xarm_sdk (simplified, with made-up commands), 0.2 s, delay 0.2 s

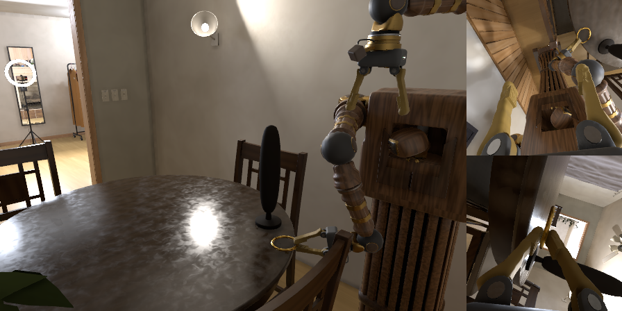R 385 -223 34, 50 -84 -20, 11 -17 98, 6. L 430 -22 486, 0 1 -100, 0 -100 -1, 100. Camera 1153 239 575, -69 -67 -27, -70 72 0
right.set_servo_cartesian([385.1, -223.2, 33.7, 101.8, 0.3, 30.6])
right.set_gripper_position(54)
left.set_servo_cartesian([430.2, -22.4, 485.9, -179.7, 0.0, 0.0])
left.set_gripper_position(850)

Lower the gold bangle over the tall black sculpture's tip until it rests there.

right.set_servo_cartesian([370.7, -237.1, 142.5, 101.0, 0.1, 22.7])
right.set_gripper_position(5)
left.set_servo_cartesian([429.7, -22.2, 486.0, -179.8, 0.0, 0.0])
